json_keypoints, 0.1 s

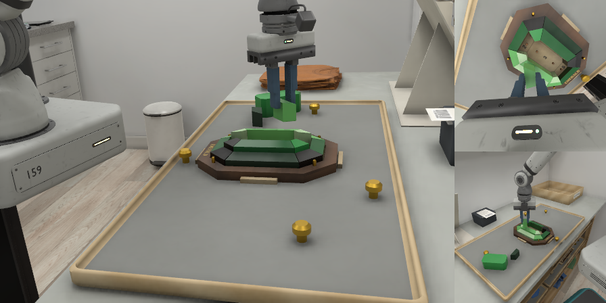R 479 270 115, 0 0 -100, -56 -83 0, 21. Camera 833 -497 340, -50 79 -35, 86 51 -7
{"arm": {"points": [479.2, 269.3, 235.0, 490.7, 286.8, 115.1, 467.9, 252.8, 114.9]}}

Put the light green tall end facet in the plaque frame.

{"arm": {"points": [508.9, 253.3, 234.1, 517.2, 259.5, 114.1, 500.7, 248.1, 114.1]}}
